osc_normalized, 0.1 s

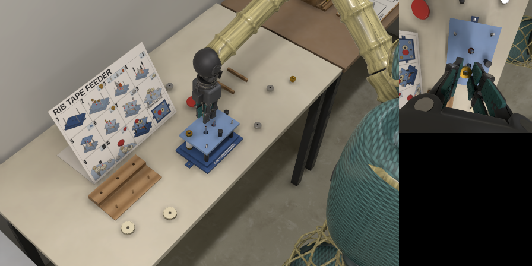R 650 -32 180, 1 -1 -100, -94 35 -1, 20. Base. Camera 154 985 1486, 28 -56 -78, -89 -46 0

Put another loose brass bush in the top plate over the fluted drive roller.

[-0.006, 0.012, -0.030, 0.000, 0.000, 0.000, 0.82, 0.000, 0.000, 0.000]
